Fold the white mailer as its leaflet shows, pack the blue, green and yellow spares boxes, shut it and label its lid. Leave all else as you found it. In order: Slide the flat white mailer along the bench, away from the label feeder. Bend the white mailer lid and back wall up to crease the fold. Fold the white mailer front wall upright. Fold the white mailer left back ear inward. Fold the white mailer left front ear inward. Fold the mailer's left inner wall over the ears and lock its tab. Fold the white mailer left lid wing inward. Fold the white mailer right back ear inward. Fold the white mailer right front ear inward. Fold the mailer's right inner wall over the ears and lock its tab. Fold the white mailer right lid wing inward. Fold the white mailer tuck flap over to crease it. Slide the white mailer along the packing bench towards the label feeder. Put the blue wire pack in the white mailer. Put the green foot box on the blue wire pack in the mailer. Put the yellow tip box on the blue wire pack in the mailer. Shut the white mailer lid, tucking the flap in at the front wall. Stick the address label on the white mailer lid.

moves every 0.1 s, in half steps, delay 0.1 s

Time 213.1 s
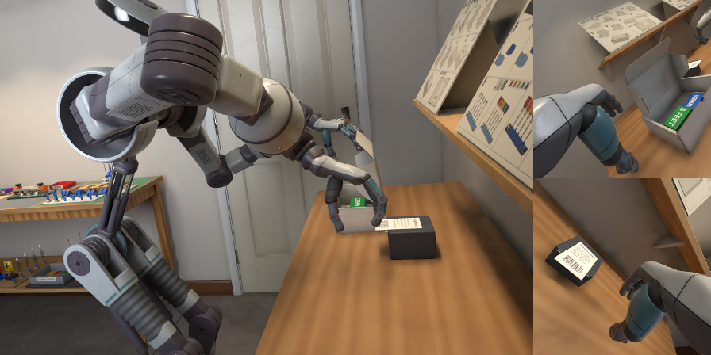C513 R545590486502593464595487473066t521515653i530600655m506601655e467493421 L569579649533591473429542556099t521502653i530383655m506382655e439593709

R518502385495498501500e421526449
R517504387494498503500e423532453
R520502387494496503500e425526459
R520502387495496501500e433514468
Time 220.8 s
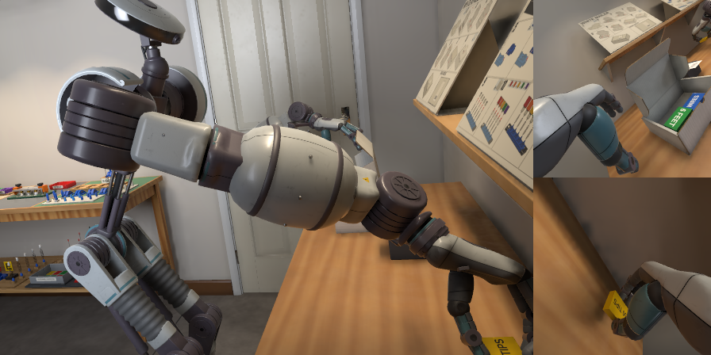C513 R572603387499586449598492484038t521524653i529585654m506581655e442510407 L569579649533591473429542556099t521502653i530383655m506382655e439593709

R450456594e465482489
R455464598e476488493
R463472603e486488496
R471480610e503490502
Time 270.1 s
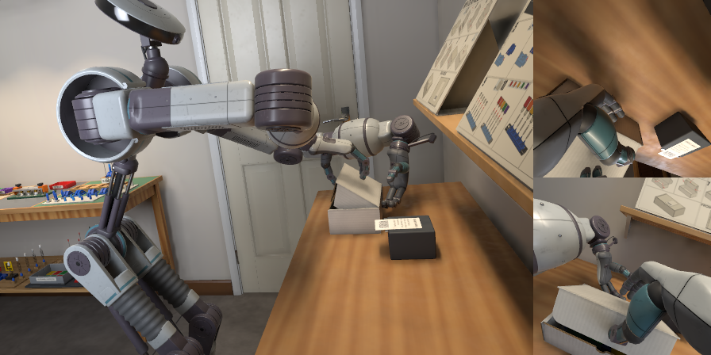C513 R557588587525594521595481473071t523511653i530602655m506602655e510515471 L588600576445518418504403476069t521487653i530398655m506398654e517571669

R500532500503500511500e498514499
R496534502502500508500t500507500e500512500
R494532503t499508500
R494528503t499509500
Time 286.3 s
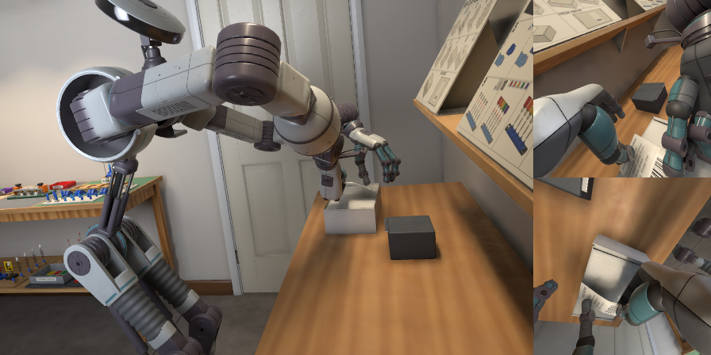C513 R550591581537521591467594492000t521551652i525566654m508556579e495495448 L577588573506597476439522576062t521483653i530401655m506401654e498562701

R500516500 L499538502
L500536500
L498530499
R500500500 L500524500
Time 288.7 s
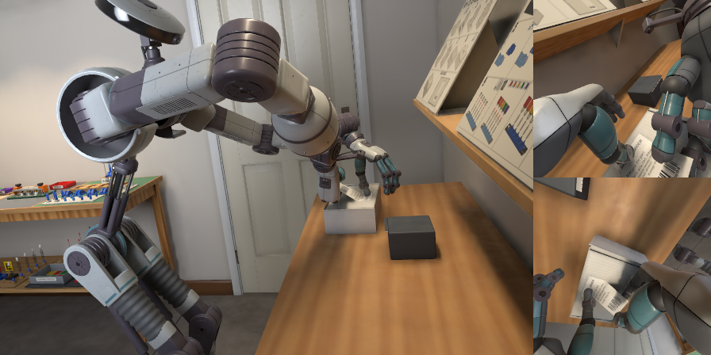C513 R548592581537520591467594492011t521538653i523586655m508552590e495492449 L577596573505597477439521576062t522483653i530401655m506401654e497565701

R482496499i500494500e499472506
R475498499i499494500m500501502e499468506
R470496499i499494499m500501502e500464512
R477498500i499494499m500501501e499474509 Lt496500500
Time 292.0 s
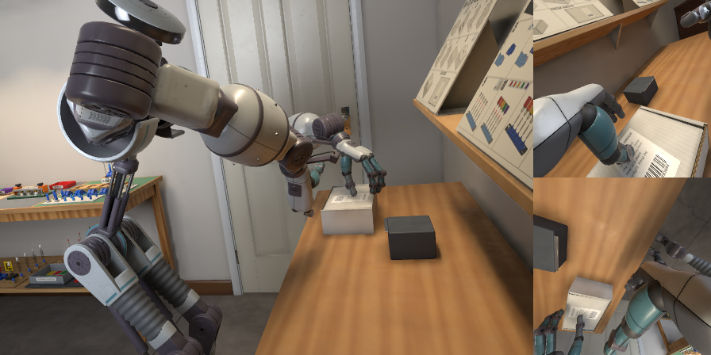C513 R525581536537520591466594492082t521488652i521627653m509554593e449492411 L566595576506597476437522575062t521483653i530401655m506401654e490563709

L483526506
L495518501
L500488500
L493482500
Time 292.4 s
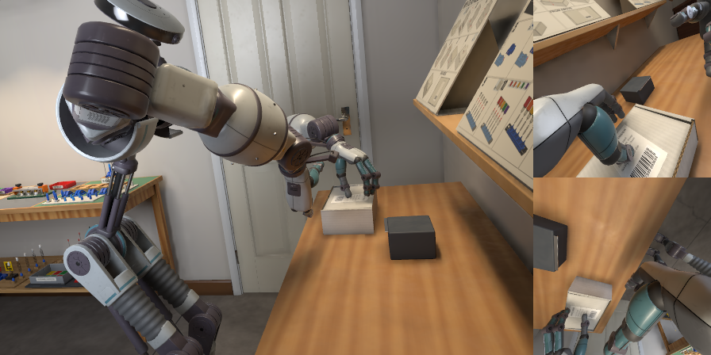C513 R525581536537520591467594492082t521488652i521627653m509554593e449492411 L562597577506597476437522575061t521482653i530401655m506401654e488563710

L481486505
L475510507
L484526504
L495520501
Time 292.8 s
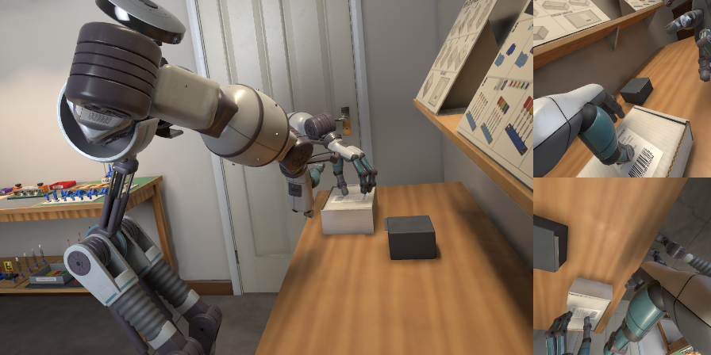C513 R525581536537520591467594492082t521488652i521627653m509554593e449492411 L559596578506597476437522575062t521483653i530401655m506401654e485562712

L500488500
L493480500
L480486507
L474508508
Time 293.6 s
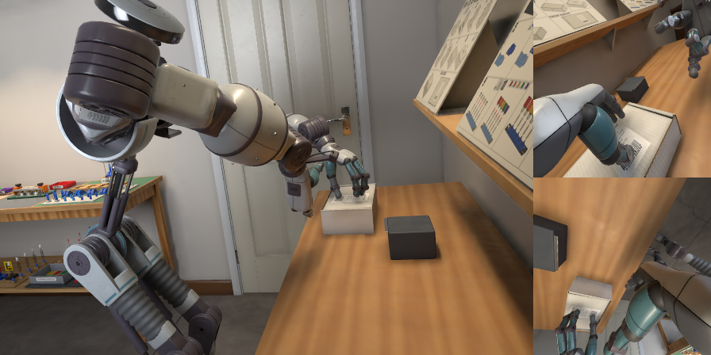C513 R525581536537520591467594492082t521488652i521627653m509554593e449492411 L555597580506597476437522575061t521482653i530401655m506401654e483560714

L480486507
L474508508
L484526504
L496528500
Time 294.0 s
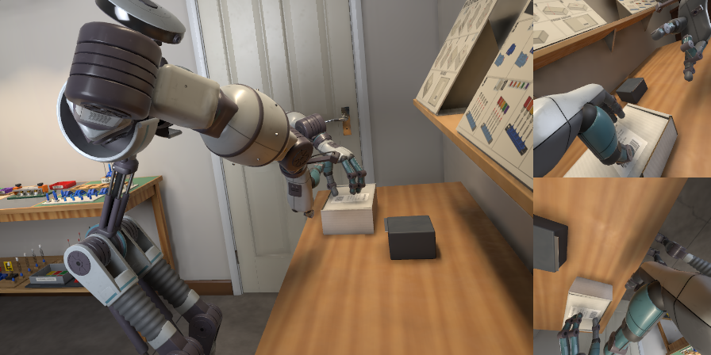C513 R525581536537520591467594492082t521488652i521627653m509554593e449492411 L551596581506597476437522575062t521483653i530401655m506401654e481559716

hold
L503514499
Lt500502501
hold
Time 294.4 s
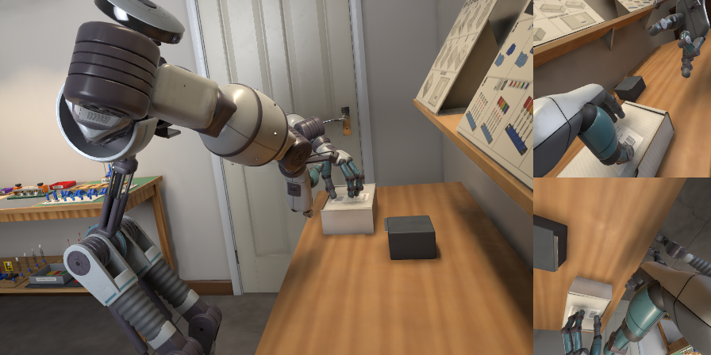C513 R525581536537520591467594492082t521488652i521627653m509554593e449492411 L551597581506597477437521575061t521482653i530401655m506401654e481559716

hold
hold
Lt500503501
hold
hold
Lt500504500
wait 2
Lt500504500
Lt500505500
hold
Lt500505501
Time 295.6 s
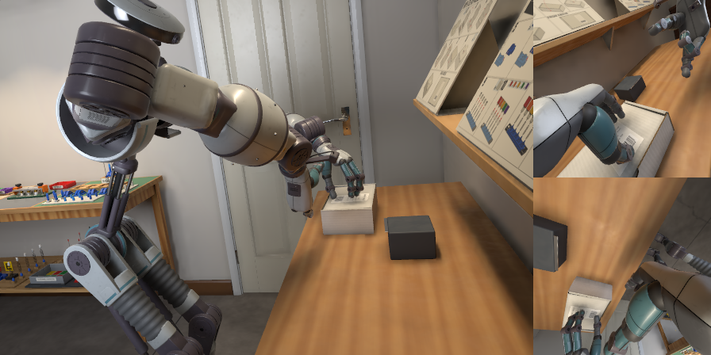C513 R525581536537520591467594492082t521488652i521627653m509554593e449492411 L551597581506597477437521575061t521483653i530401655m506401654e482559716

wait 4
Lt500506500
hold
L500510500
L500504500
L500502500
Lt500506500
L500500500
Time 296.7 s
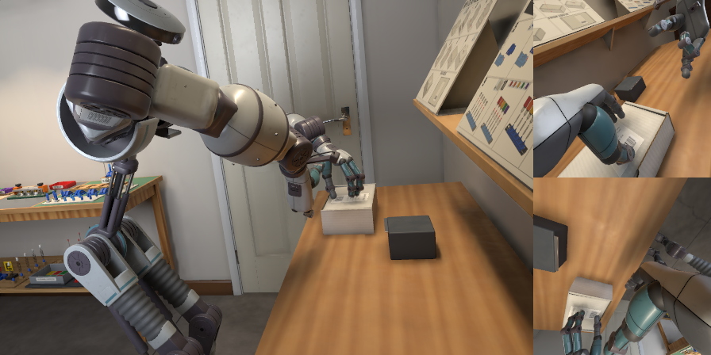C513 R525581536537520591467594492082t521488652i521627653m509554593e449492411 L551597580506597477437522575063t521484653i530401655m506401654e481559716

hold
L500500500t500502500
L500498500
Lt500499500
L500496500t500498500
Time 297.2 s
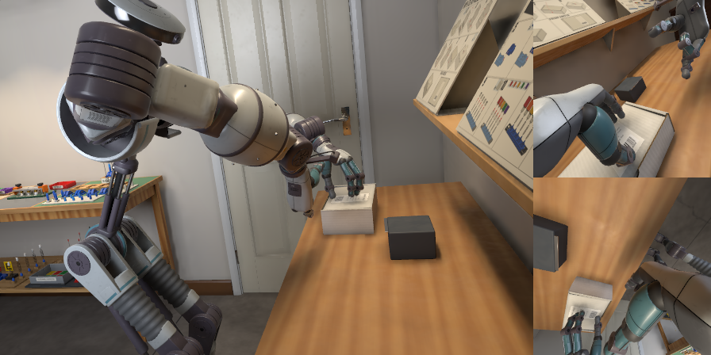C513 R525581536537520591467594492082t521488652i521627653m509554593e449492411 L551597580506597476437522575066t521487653i530401655m506401654e481559716

L500496500t500496500
L500496500
L500494500
L500488500
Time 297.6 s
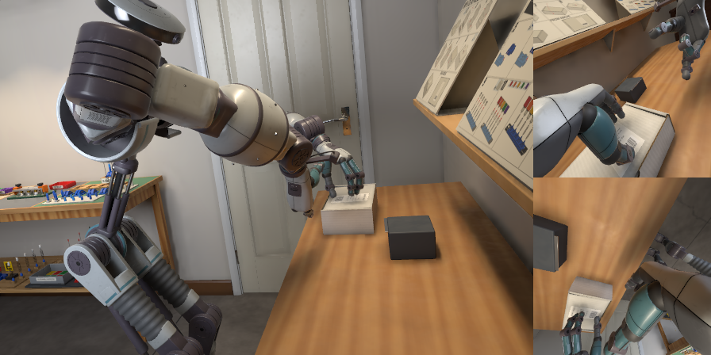C513 R525581536537520591467594492082t521488652i521627653m509554593e449492411 L551596580506597476437522575063t521484653i530401655m506401654e481558716

L501468503
L502450513
L506444538
L509454565
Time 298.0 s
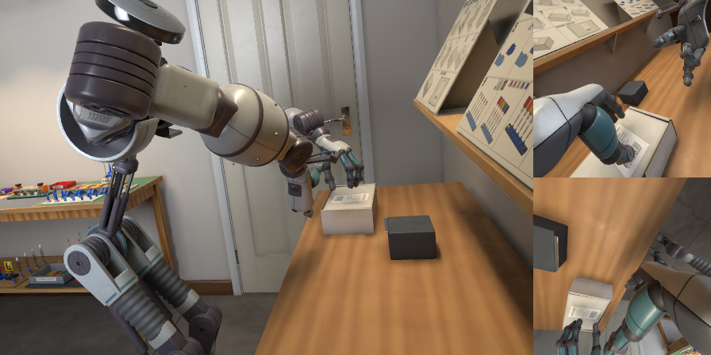C513 R525581536537520591467594492082t521488652i521627653m509554593e449492411 L551589582506597476437523575063t521484653i530401655m506401654e482556717

L511462589
L514466600
L513468605
L514468603
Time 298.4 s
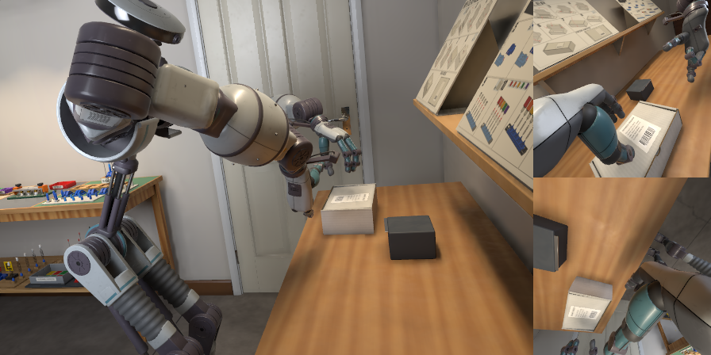C513 R525581536537520591467594492082t521488652i521627653m509554593e449492411 L554580603506597476437523575063t521484653i530401655m506401654e471534730

L514470603
L515470601
L512472590
L509478572
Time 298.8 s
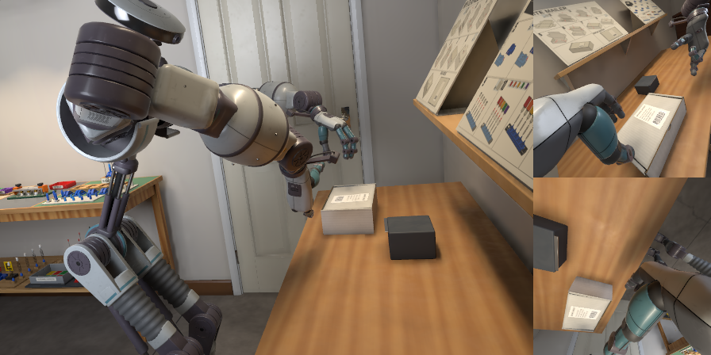C513 R525581536537520591467594493082t521488652i521627653m509554593e449492411 L557574623506597476437523575063t521484653i530401655m506401654e459513737

L505488542
hold
hold
hold
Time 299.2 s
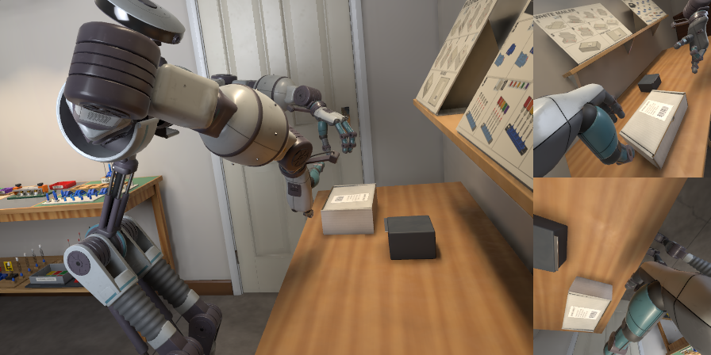C513 R525581536537520591467594492082t521488652i521627653m509554593e449492411 L557572628506597476437523575063t521484653i530401655m506401654e457508738

hold
hold
hold
hold
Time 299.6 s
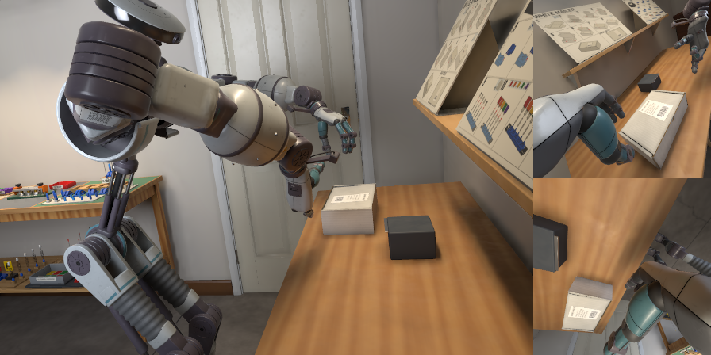C513 R525581536537520591467594492082t521488652i521627653m509554593e449492411 L557572628506597476437522575063t521484653i530401655m506401654e457508738

hold
hold
hold
hold
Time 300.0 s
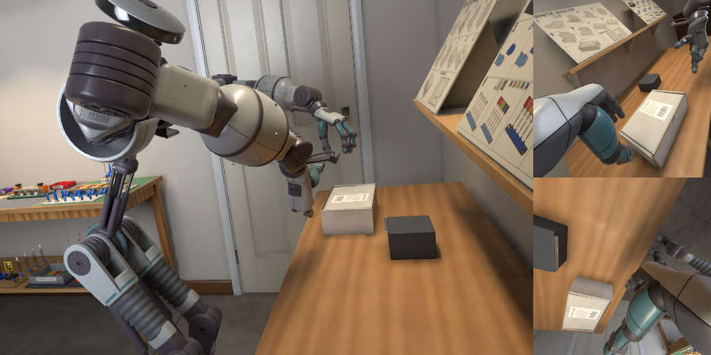C513 R525581536537520591467594492082t521488652i521627653m509554593e449492411 L557572628506597476437522575063t521484653i530401655m506401654e457508738

hold
hold
hold
hold
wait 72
done
